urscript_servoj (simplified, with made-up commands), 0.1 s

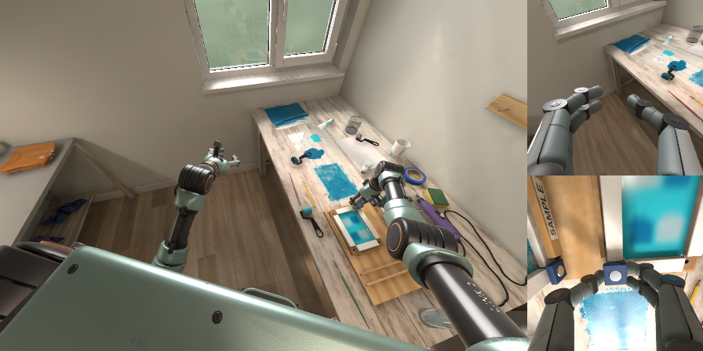R joints 47 8 30 7 -79 -127, 622 -316 58, -2 3 -100, -49 87 4, 26, tips 0 -21 144, 12 22 146, -12 22 146. L joints -5 8 128 0 -63 88, 559 272 295, 87 6 -49, -3 -99 -17, 34, tips 0 26 145, 12 -25 146, -12 -25 146. Torso joints 812. Base. Head 14 52. Camera 127 18 786, 60 15 -79, 24 -97 0
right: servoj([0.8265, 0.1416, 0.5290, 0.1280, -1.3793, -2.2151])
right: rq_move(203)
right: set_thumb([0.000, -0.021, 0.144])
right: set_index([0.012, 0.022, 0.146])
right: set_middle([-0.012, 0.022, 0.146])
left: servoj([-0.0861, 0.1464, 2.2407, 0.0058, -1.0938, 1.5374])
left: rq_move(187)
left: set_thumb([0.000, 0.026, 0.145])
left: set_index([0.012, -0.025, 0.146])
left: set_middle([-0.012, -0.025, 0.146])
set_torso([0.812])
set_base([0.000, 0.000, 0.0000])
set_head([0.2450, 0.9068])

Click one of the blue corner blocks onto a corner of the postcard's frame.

right: servoj([0.8406, 0.1399, 0.4841, 0.1260, -1.3475, -2.2191])
right: rq_move(233)
right: set_thumb([0.000, 0.005, 0.132])
right: set_index([0.012, 0.000, 0.138])
right: set_middle([-0.012, 0.000, 0.138])
left: rq_move(186)
left: set_middle([-0.012, -0.025, 0.147])
set_base([0.000, 0.000, 0.0002])
